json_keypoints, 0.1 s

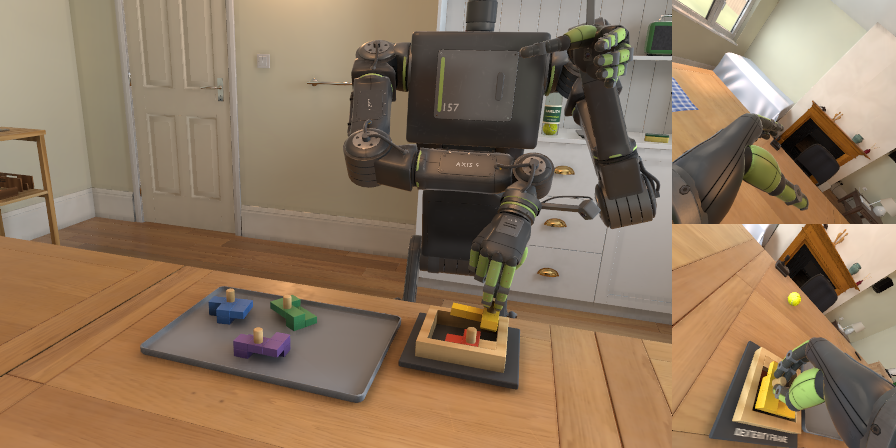R 476 62 855, 7 -17 -98, 96 -27 11, 7, tips 15 34 124, 24 55 124, 6 58 125, -10 43 56, -22 42 51. L 506 109 1239, 68 -71 -17, -73 -69 -2, 96, tips 15 12 123, 21 -106 124, 4 -106 125, -13 -107 122, -28 -104 102. Camera 1300 -6 1226, -93 -22 -30, -24 97 2
{"right": {"points": [467.9, 82.1, 973.3, 463.2, 65.6, 853.8, 489.2, 58.4, 856.8], "thumb": [15.1, 34.4, 123.9], "index": [23.6, 55.2, 124.5], "middle": [6.5, 57.7, 125.2], "ring": [-9.8, 42.8, 55.9], "little": [-21.7, 41.6, 51.1]}, "left": {"points": [424.9, 194.3, 1259.5, 464.0, 68.8, 1237.8, 548.4, 148.4, 1239.6], "thumb": [15.0, 12.0, 123.1], "index": [21.1, -105.6, 124.2], "middle": [4.0, -106.2, 125.3], "ring": [-12.5, -106.9, 121.5], "little": [-28.1, -104.4, 102.2]}}

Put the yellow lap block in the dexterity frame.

{"right": {"points": [466.7, 84.4, 968.1, 465.2, 67.1, 849.0, 484.4, 61.8, 851.2], "thumb": [15.2, 40.6, 121.9], "index": [23.0, 53.4, 123.8], "middle": [6.2, 52.7, 123.1], "ring": [-9.9, 43.0, 55.7], "little": [-21.0, 40.8, 51.7]}, "left": {"points": [424.8, 194.3, 1259.3, 464.0, 68.8, 1237.4, 548.4, 148.4, 1239.3]}}
